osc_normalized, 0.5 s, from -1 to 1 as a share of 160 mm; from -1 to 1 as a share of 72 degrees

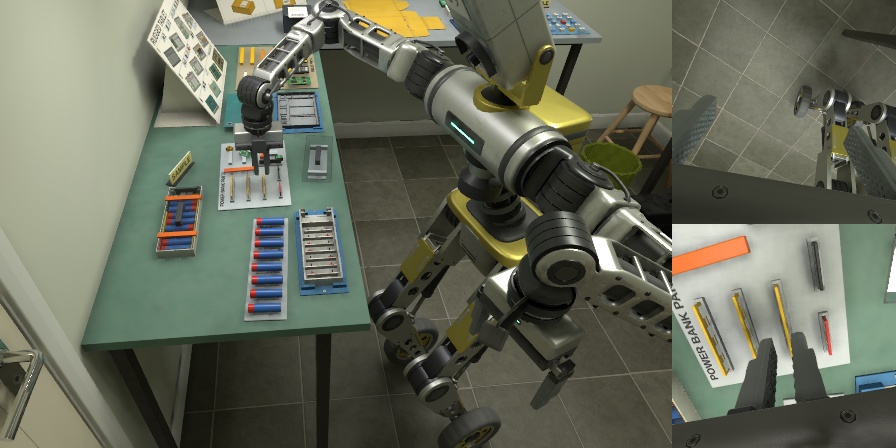R 416 -343 888, 0 0 -100, -96 26 -1, 14. L 300 400 1060, 0 0 -100, 6 -100 0, 110. Base. Camera 658 625 1623, -31 -66 -68, -92 40 2

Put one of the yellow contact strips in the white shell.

[-0.006, -0.004, -0.197, 0.000, 0.000, 0.000, 0.74, 0.000, 0.000, 0.000, 0.000, 0.000, 0.000, -1.00, 0.000, 0.000, 0.000]
